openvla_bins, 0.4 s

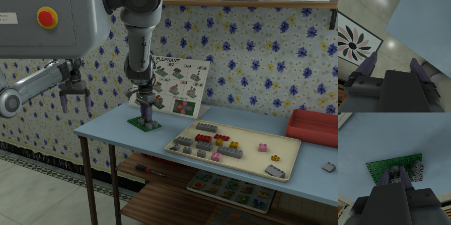R -109 22 1507, 1 93 38, 63 29 -72, 30. L -403 -17 1356, 1 92 38, 100 2 -7, 94. Base. Camera 626, -1 -92 -38

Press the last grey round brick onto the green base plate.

128 133 130 128 128 128 0 128 128 128 128 128 128 255 128 128 128
